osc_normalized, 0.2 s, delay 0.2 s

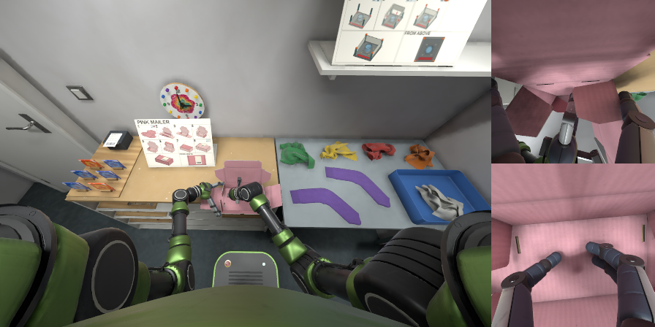R 455 39 820, 30 -6 -95, -1 -100 6, 40, tips 0 -26 144, 12 27 146, -12 36 145. L 453 129 822, 0 -79 -61, 99 -10 13, 126, tips 0 78 144, 12 -104 128, -12 -104 128. Base. Camera 100 3 1687, 55 1 -83, 1 -100 0

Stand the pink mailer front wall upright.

[-0.002, 0.001, 0.001, 0.000, 0.000, 0.000, 0.37, 0.000, 0.000, 0.000, 0.000, 0.000, 0.000, 0.000, -0.007, 0.000, 0.000, 0.000, 0.000, 0.000, 0.004, 0.008, -1.00, 0.000, 0.000, 0.000, 0.000, 0.000, 0.000, 0.000, 0.000, 0.000, 0.000, 0.000, 0.000]
